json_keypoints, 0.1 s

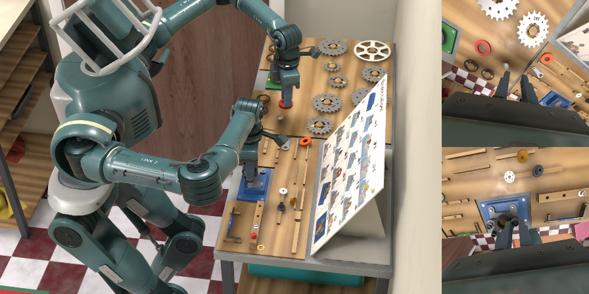R 400 -34 78, -1 0 -100, 8 -100 0, 15. L 466 242 112, -1 -1 -100, 33 -94 0, 24. Base. Camera 630 -1411 1428, -16 73 -67, 98 17 -5
{"right": {"points": [401.1, -33.9, 198.1, 399.0, -16.5, 78.1, 401.7, -51.0, 78.1]}, "left": {"points": [467.5, 242.5, 232.0, 473.7, 221.1, 112.0, 459.2, 262.5, 111.9]}, "base": [0.0, 0.0, 0.000]}

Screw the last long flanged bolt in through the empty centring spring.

{"right": {"points": [401.1, -34.0, 198.2, 399.6, -23.9, 78.2, 401.1, -43.8, 78.2]}, "left": {"points": [467.5, 242.5, 231.8, 473.7, 221.1, 111.9, 459.2, 262.5, 111.7]}}
